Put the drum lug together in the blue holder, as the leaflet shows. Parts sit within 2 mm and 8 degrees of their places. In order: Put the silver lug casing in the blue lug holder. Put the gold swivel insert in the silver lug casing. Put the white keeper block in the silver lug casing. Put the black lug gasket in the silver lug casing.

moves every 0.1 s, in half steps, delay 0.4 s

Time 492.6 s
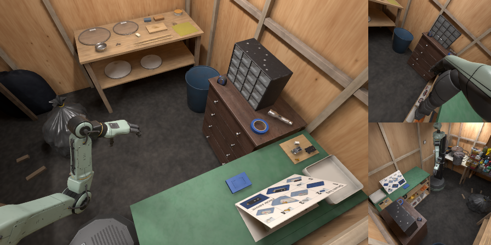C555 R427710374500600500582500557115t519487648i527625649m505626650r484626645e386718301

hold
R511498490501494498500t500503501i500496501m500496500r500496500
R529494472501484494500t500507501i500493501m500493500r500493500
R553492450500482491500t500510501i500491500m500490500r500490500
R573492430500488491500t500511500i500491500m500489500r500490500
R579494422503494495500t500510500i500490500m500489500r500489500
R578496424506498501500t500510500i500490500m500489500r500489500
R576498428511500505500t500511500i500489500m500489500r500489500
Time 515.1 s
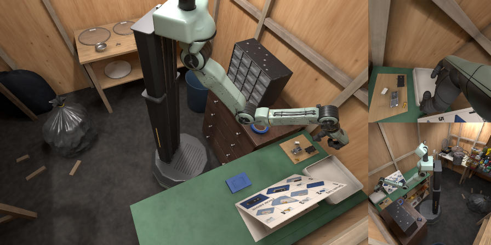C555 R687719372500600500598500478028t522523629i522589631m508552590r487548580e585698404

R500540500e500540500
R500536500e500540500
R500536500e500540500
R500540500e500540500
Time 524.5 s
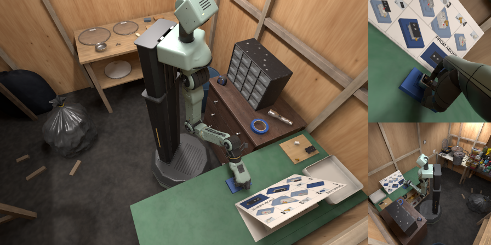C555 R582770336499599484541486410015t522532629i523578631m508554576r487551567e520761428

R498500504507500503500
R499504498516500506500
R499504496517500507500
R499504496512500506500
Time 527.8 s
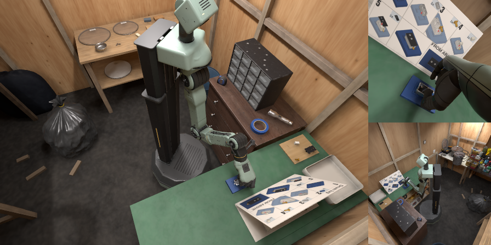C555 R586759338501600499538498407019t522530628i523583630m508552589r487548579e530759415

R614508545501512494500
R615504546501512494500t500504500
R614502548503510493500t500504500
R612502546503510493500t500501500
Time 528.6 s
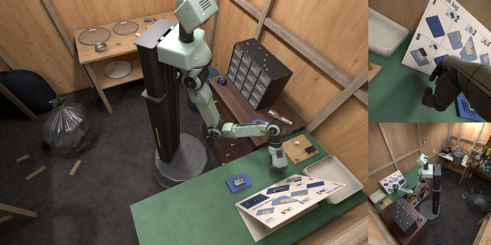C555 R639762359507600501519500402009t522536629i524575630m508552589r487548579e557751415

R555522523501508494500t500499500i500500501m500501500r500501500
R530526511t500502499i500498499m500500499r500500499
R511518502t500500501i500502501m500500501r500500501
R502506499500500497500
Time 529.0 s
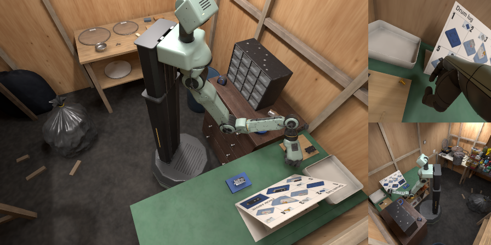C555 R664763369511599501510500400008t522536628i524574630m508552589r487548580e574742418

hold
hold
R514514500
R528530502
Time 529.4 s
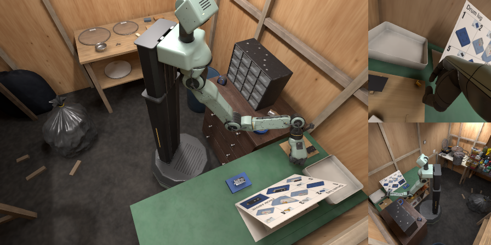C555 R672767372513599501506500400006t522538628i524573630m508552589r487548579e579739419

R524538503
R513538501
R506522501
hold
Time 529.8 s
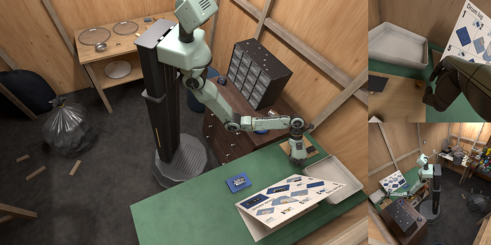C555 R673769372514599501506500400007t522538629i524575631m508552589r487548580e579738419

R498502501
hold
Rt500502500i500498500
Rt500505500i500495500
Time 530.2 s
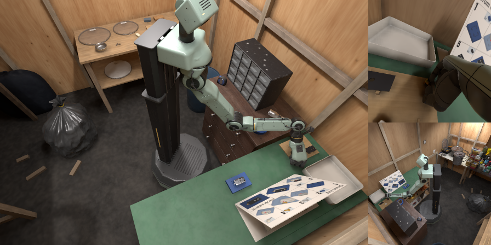C555 R677776373514599501506500400007t522538629i524575631m508552589r487548580e581737419

hold
Ri501495500
Rt500502500i501495500
Rt500502500i501495500
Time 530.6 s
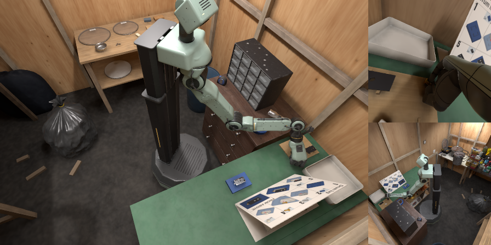C555 R677776373514599501506500400005t523539629i524574631m508552589r487548580e580737419

Rt499503500i500495500
Rt500500499i500499499r500500499
Rt500502498i500498498m500500497r500500496
Rt501502498m500500496
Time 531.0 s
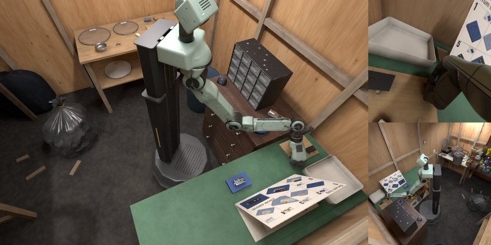C555 R677776373514599501506500400000t523543629i525568631m508552589r487548580e580737419

Rt501504499i501497499r500500496
Rm500500496r500500497
Rm500500496r500500497
Ri500497499m500500496r500500497
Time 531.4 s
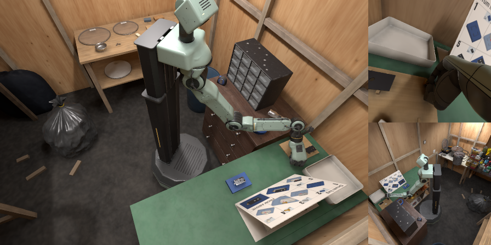C555 R677776373514599501506500400000t522543628i525566630m508552588r487548577e580737419

Rm500500496r500501497
R500498500
R500492500m500501497r500501498
R499484498
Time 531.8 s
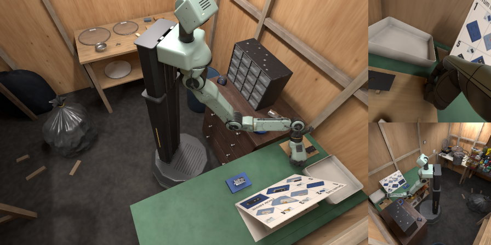C555 R677776373514599501506500400000t522544628i525566630m508552583r487548574e580737419

R495470496r500501499
R489462495t500502500m500500501r500501500
R487464495m500500502r500500502
R489472495m500499503
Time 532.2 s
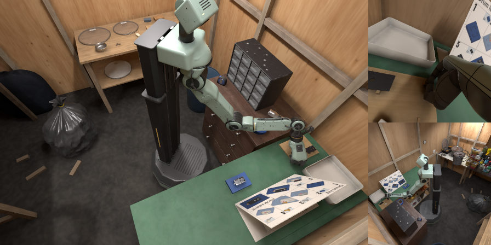C555 R677775373514599501506500400000t523544628i525566631m508553579r487549571e580737419

R495484496
hold
R500500500
hold
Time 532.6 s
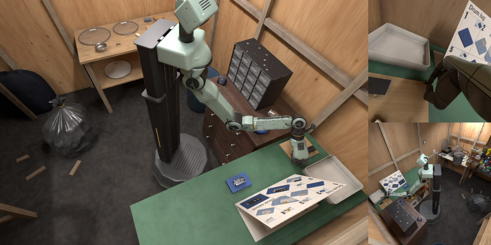C555 R674767372514599501506500400000t523544629i525566631m508553579r487550571e580737419

R497496500
R481480494500498503500
R460466484500494503500
R426470471501492502500
R397482460501490502500
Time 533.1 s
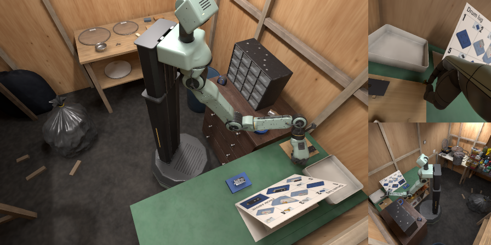C555 R674766371514599501506500400000t523544629i525566631m508552581r487550572e580737419

R382490453500490503500t500502499r500500501
R376496452500492503500r499500500
R376498452501492504500t500503498i500496498m500501499r500500499
R375498450501490504500i501496498m500501498r500501498
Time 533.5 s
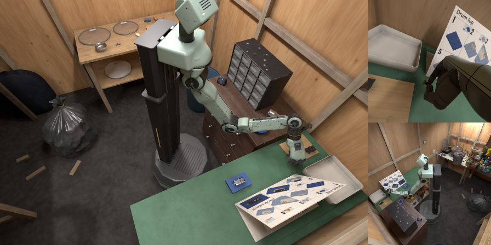C555 R665760368513599501510500400000t523544629i525566631m508552581r487550572e575741417

R375498450501490504500m500501498r500501498
R374498452499490506500m500500498
R375498450499490506500r500500499
R376498452500492503500
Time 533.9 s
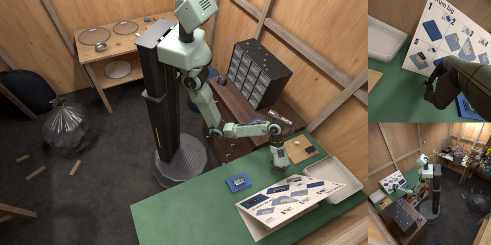C555 R635759356511599502518500402000t522545628i525566631m508553580r486550571e557751414

R379496453500492503500
R380496454499490506500
R389502456499492506500
R399510460500492503500
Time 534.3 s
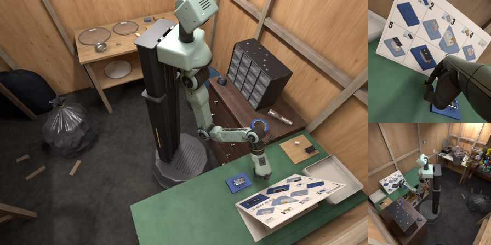C555 R607758345509600503526500403000t522544628i525566631m508553578r486551570e541756414

R426520471500494503500
R457528484500496503500
R483522493
R494510499
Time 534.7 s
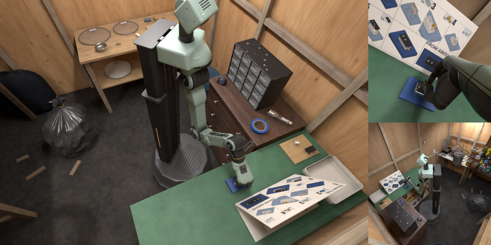C555 R581758335507600503532501405000t522544628i525566631m508553578r486551570e529759414

hold
Rt500502500i500497499m500500501r500500501
Rm500500502r500499502
R504504502498502504500i500497498m500500503
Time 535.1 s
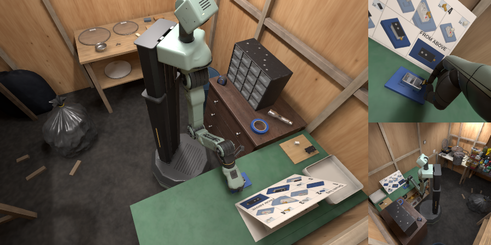C555 R572763332506600503535501406000t522544628i525566631m508553578r486551570e524760417

R509510503495504506500t501502499r500499502
R508514504496502505500
R504516502
R499516498
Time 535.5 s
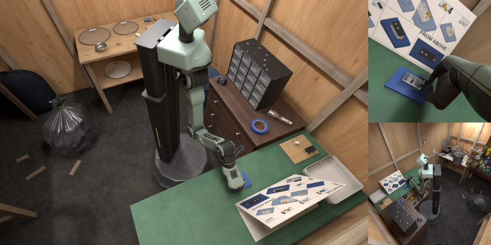C555 R572763332505600503535501406000t522544629i525566631m508553579r486550571e524760417

R496514498
R497514500
R498514501
R498516501
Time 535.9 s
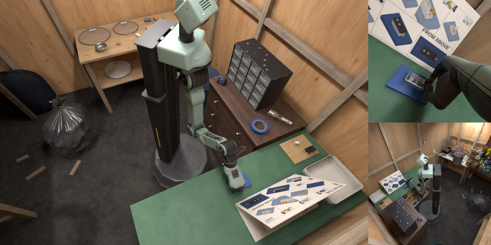C555 R573766333502600501534500406000t523544629i525566631m508553581r486549572e524760419

R500516500
hold
hold
hold
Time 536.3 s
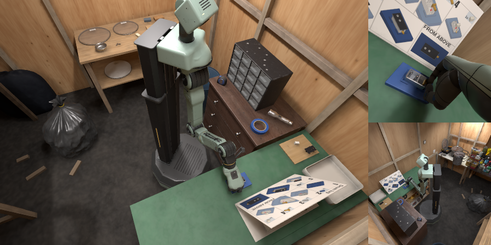C555 R573769332502600501534500406000t523544629i525566631m508553581r486549572e523760421

hold
Rm500500501
Rt500501500i500499500
Rt500499500i500501500m500500499
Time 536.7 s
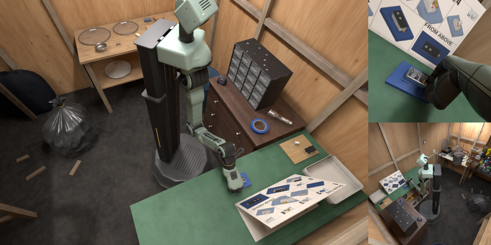C555 R573771332502600501534500406000t523544629i525566631m508553581r486549572e522760422

Rm500500499
Rt500499500i500501500
Rt500498500i500502500
Rt500497500i499503500
Rt500493501i499507500m500500502r500500502
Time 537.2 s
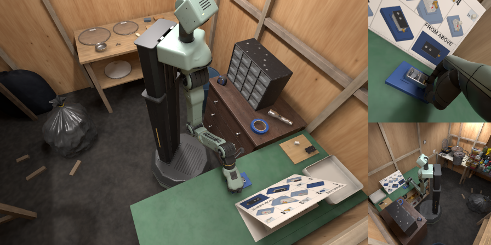C555 R573771332502600501534500406000t523544629i525566631m508553581r486549572e522760422

Rt500492501m500499504r500499504
Rt500493500m500500506r500499505
Rm500500506r500499505
R497486500t500501499m500500503r500500503
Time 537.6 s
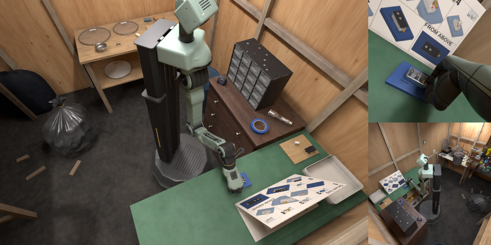C555 R573771332502600501534500406000t522542629i524569631m508553581r486549572e522760422

R493468497t500504500m500500502r500500502
R489460495t500504500m500500502
R489462495
R493476497
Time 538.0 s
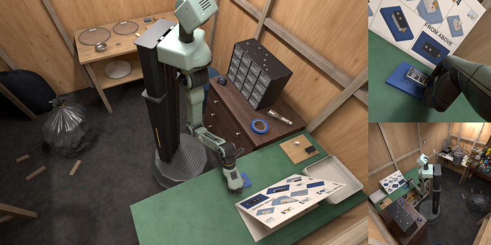C555 R573771333502600501534500406010t522534629i524574631m508552588r486548578e522760422

R497492500
R500498500
hold
R501498502t500498500i500502499
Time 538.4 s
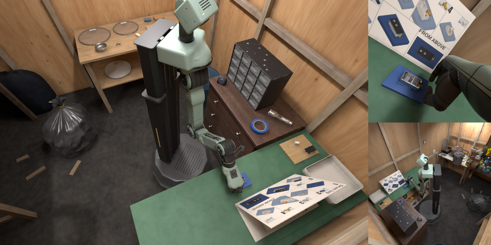C555 R571762332503600500534499406006t522538629i524574631m508552590r486548580e524760418

R515486507500492500500t500495500i499505499
R534472518500482503500t500492500i499509499
R566476535498474504500t500491501i499508500
R593488550498468504500t500495500
R609496558498466504500
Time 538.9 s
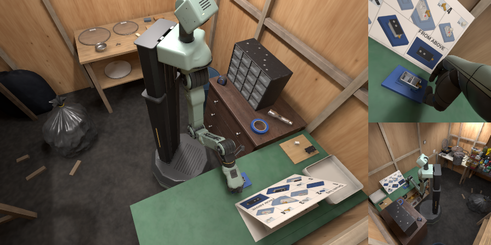C555 R571762332502600501534500406007t522538629i524575631m508552590r486548580e524760417

R614502562500466503500
R614504562500468503500
R613504560498468501500
R614502562498468501500
